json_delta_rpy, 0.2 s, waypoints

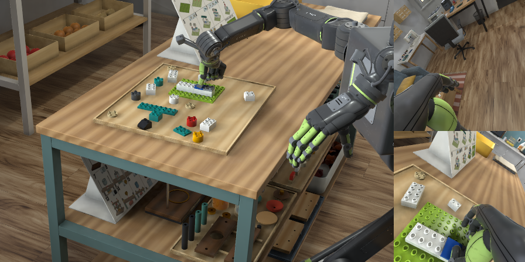R 396 -531 34, 14 -8 -99, -54 -84 -1, 23, tips 17 21 105, 16 75 107, 6 43 74, -10 40 66, -21 39 60. L 355 357 293, 0 0 -100, -100 0 0, 96, tips 15 12 123, 21 -106 124, 4 -106 125, -13 -107 122, -28 -104 102. Base. Camera 817 1325 912, -19 -85 -49, -98 19 4

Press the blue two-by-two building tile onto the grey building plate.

{"right": {"position": {"x": -1.6, "y": -1.2, "z": -12.3}, "rotation": {"roll": -0.3, "pitch": 0.9, "yaw": 0.0}, "grip": 0.27, "thumb": {"thumb_x": -0.9, "thumb_y": -2.5, "thumb_z": 1.3}, "index": {"index_x": 0.7, "index_y": 0.1, "index_z": 0.0}, "middle": {"middle_x": 0.0, "middle_y": 0.0, "middle_z": 0.1}, "ring": {"ring_x": -0.1, "ring_y": -0.1, "ring_z": -1.0}, "little": {"little_x": 0.3, "little_y": -0.1, "little_z": 0.1}}, "left": {"position": {"x": 0.4, "y": -1.3, "z": 0.3}, "rotation": {"roll": 0.1, "pitch": 0.0, "yaw": 0.0}}}
